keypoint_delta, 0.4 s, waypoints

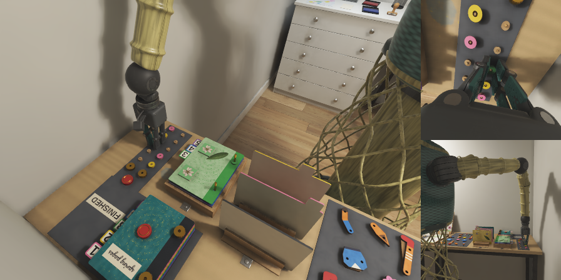R -164 547 517, 0 100 0, -85 0 52, 15. Base. Camera 1375, 2 72 69, 100 -3 0

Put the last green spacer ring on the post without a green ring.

R529454470495499502503499497 B500500500
